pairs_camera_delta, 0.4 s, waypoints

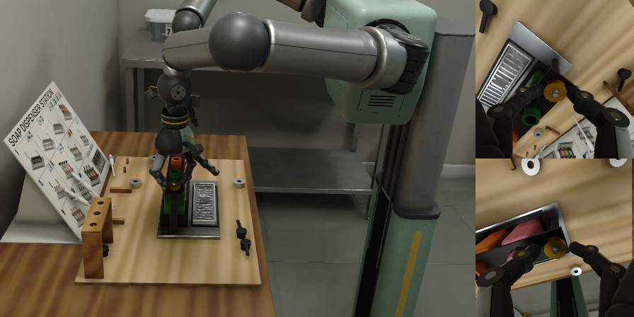R -164 -55 1499, -6 90 43, 20 -41 89, 36, tips 0 -27 145, 23 101 130, 0 26 147, -23 101 131. L -149 57 1276, -5 90 43, -79 22 -57, 26, tips 0 23 145, 23 -102 129, 0 -20 147, -23 -103 129. Base. Camera 764, 6 -90 -43

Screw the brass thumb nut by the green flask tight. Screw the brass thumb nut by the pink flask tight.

R: position x=+0 y=+2 z=+1 rotation rx=+3.0 ry=-45.3 rz=-21.8 grip=-2 thumb thumb_x=+0 thumb_y=+0 thumb_z=+0 index index_x=+0 index_y=+2 index_z=-1 middle middle_x=+0 middle_y=-2 middle_z=+0 ring ring_x=+0 ring_y=+2 ring_z=-1 | L: position x=+1 y=+0 z=+0 rotation rx=+0.0 ry=+0.1 rz=+0.0 grip=-19 thumb thumb_x=+0 thumb_y=-15 thumb_z=-5 index index_x=+0 index_y=+8 index_z=+6 middle middle_x=+0 middle_y=+23 middle_z=-10 ring ring_x=+0 ring_y=+7 ring_z=+6 | base forward=+0 left=+0 turn_left=+0.0
